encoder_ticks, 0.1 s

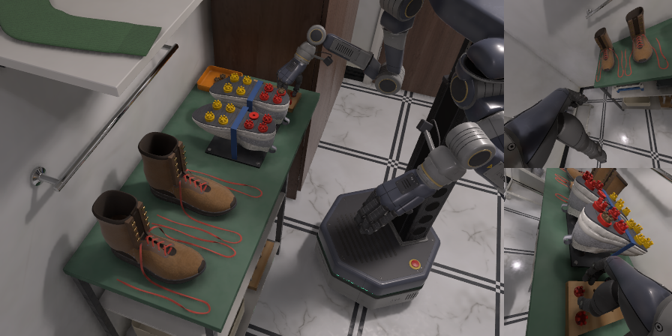R joints -16 -4 50 110 33 -85 -52, 379 -299 56, 0 0 -100, 93 37 0, 30, tips 15 24 125, 24 69 125, 6 70 125, -10 40 66, -21 39 60. L joints 89 70 -51 105 75 -95 3, 403 441 333, 0 0 -100, -100 0 0, 96, tips 15 12 123, 21 -106 124, 4 -106 125, -13 -107 122, -28 -104 102. Torso joints 631. Base. Camera 825 924 1144, -16 -63 -76, -97 23 1
1866,2003,2621,3303,2425,1077,1460,30,15,24,125,24,69,125,6,70,125,-10,40,66,-21,39,60,3063,2848,1473,3243,2896,971,2079,96,15,12,123,21,-106,124,4,-106,125,-13,-107,122,-28,-104,102,631,0,0,2048

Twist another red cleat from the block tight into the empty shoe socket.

1863,1981,2608,3276,2436,1123,1453,29,15,27,125,24,67,125,6,68,125,-10,40,66,-21,39,60,3063,2848,1473,3243,2896,971,2078,96,15,12,123,21,-106,124,4,-106,125,-13,-107,122,-28,-104,102,631,0,0,2048
